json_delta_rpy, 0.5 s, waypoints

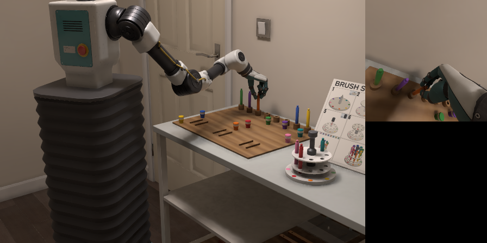R 584 -484 103, 7 -7 -99, 69 -71 10, 6, tips 15 35 125, 24 55 126, 6 57 126, -10 40 66, -21 39 60. Base. Camera -1445 -1032 691, 86 40 -32, 41 -91 -3

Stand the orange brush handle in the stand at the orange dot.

{"arm": {"position": {"x": 0.0, "y": 0.1, "z": 65.4}, "rotation": {"roll": 0.4, "pitch": 0.3, "yaw": 0.0}, "grip": 0.00, "thumb": {"thumb_x": 0.8, "thumb_y": 13.1, "thumb_z": -4.5}, "index": {"index_x": -1.6, "index_y": -5.2, "index_z": -2.7}, "middle": {"middle_x": 0.1, "middle_y": -4.9, "middle_z": -2.9}, "ring": {"ring_x": 0.0, "ring_y": -0.1, "ring_z": -4.0}, "little": {"little_x": 1.0, "little_y": 0.0, "little_z": -3.2}}}
